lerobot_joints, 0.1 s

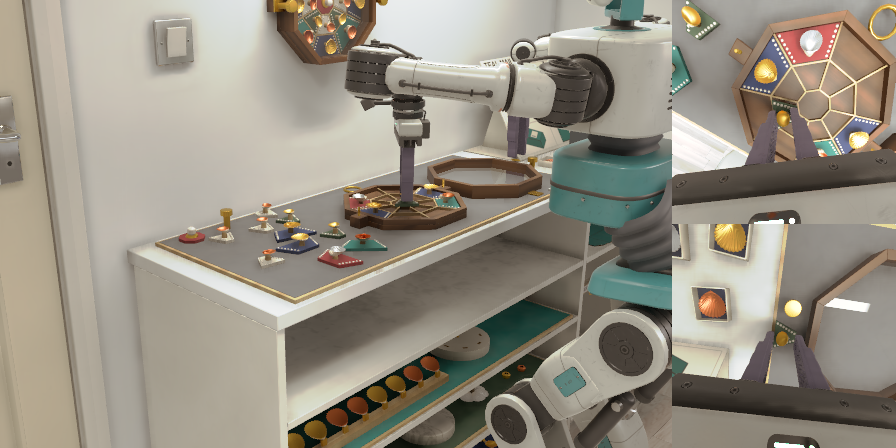R joints 100 57 -107 90 96 -82 -149, 493 -353 58, 0 0 -100, -2 100 0, 32. L joints 98 41 -102 108 94 -82 111, 434 165 66, 0 0 -100, 71 -70 0, 21. Torso joints 258. Base. Camera -614 1419 550, 67 -67 -32, -71 -71 -1
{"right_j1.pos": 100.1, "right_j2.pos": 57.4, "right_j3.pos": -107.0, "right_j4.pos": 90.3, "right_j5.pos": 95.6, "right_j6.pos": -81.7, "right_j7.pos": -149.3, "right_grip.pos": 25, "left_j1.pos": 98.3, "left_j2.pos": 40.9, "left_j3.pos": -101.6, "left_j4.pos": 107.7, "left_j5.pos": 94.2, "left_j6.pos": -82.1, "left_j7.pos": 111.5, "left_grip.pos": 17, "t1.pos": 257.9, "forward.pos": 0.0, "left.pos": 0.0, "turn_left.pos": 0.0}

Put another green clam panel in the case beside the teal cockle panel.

{"right_j1.pos": 99.5, "right_j2.pos": 57.2, "right_j3.pos": -107.0, "right_j4.pos": 89.7, "right_j5.pos": 95.4, "right_j6.pos": -81.3, "right_j7.pos": -149.6, "right_grip.pos": 25, "left_j1.pos": 97.8, "left_j2.pos": 40.8, "left_j3.pos": -101.8, "left_j4.pos": 107.7, "left_j5.pos": 93.7, "left_j6.pos": -81.8, "left_j7.pos": 111.6, "left_grip.pos": 12, "t1.pos": 257.8, "forward.pos": 0.0, "left.pos": 0.0, "turn_left.pos": 0.0}
